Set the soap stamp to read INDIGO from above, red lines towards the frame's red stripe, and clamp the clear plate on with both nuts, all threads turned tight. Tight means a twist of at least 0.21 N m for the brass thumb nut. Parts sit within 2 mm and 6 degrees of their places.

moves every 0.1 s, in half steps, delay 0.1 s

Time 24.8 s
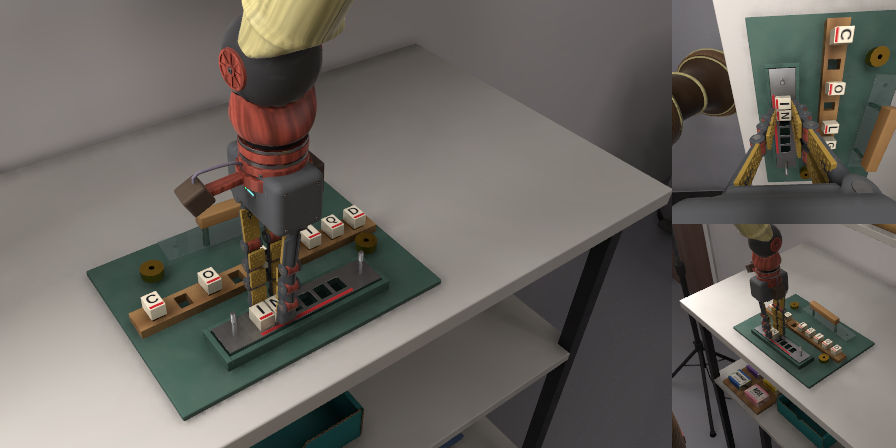C539 R491639385500600500441500581023e533486337

hold
hold
hold
R503492497
R503482497
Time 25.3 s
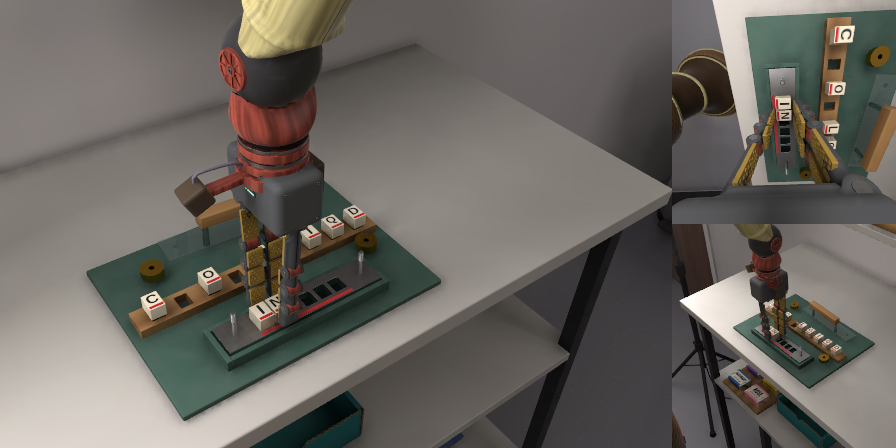C539 R491639385500600500441500581030e533486338

R504466501
R506448509
R514442520
R525452543
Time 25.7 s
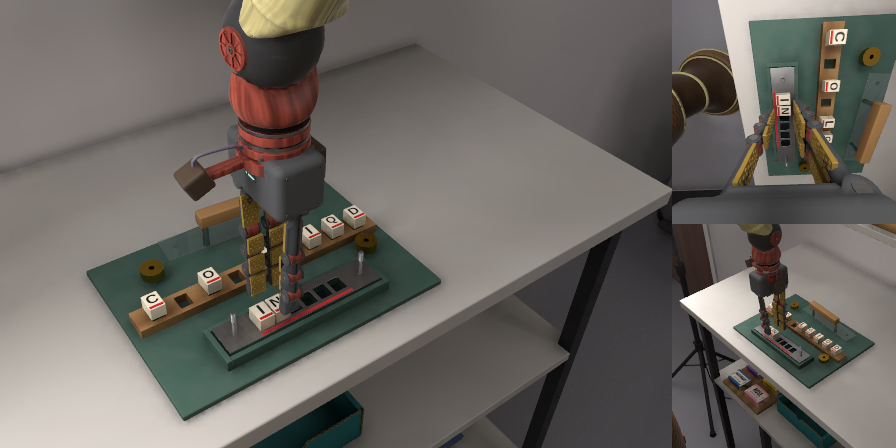C539 R491634385500600500441500581030e536483335

R539472565
R548488585
R553496594
R555498598
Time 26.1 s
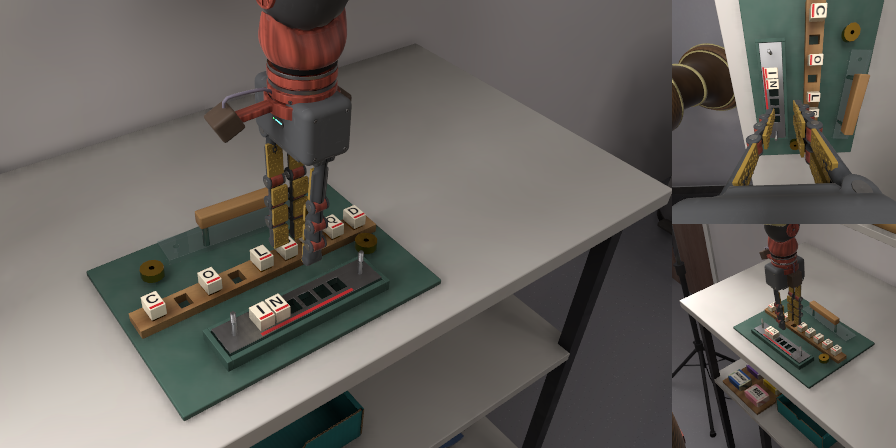C539 R498627398499600500441500581030e541481339

R555498595
R552496586
R544502572
R531520551
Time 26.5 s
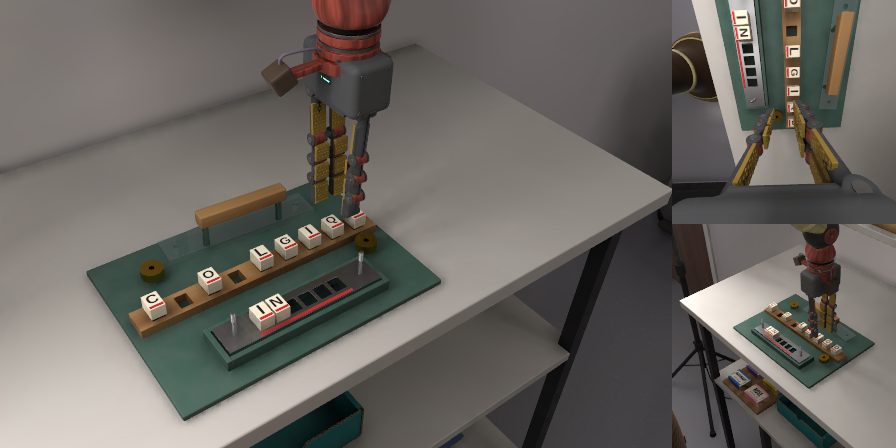C539 R509627418499600499441500581030e546486350

R518534530
R508534511
R501520501
R501508496
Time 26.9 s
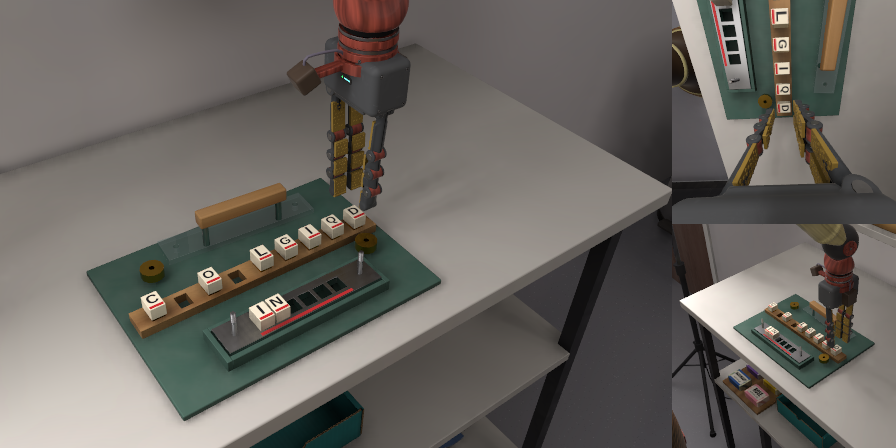C539 R513633426499600499441500581030e546492356

hold
hold
hold
hold
